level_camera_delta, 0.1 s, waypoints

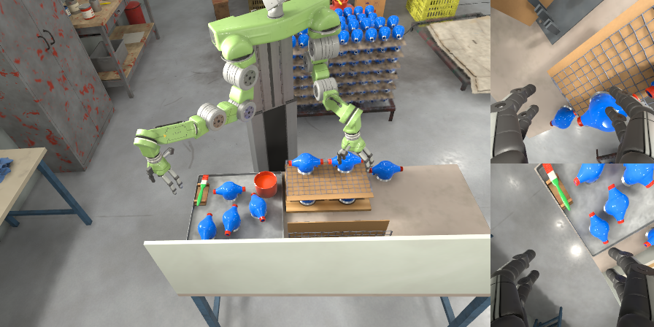R -465 1055 914, 0 100 0, 82 0 -57, 111, tips 19 -64 146, 18 64 147, -18 64 147, -18 -64 147. L 348 1142 1015, 15 98 -12, -77 19 61, 112, tips 18 64 147, 18 -64 146, -18 -63 147, -18 64 147. Base. Camera 1396, -9 73 68, 99 12 0

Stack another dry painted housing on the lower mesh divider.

R501499500499500501501t500499500i500501500m500500500r500501500 L501500500499500499499t500499500i500501501m500501500r500500500 B522467544
